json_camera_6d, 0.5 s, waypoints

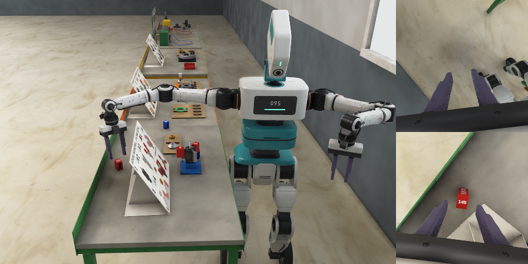R -413 116 1869, 10 95 30, 81 -25 53, 64. L 605 195 1560, -1 91 42, -93 -16 33, 43. Base. Camera 989, 0 -90 -43
{"right": {"position": [-0.413, 0.116, 1.869], "rotation": [-0.576, -0.191, 0.795, 0.812, -0.249, 0.529], "gripper": 0.064}, "left": {"position": [0.605, 0.195, 1.560], "rotation": [-0.365, 0.393, -0.844, -0.931, -0.160, 0.328], "gripper": 0.043}, "base": [0.000, 0.000, 0.000]}

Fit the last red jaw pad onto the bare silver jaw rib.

{"right": {"position": [-0.414, 0.156, 1.888], "rotation": [-0.577, -0.191, 0.794, 0.811, -0.250, 0.530], "gripper": 0.048}, "left": {"position": [0.605, 0.195, 1.560], "rotation": [-0.364, 0.393, -0.844, -0.931, -0.165, 0.325], "gripper": 0.043}, "base": [-0.001, 0.000, 0.000]}
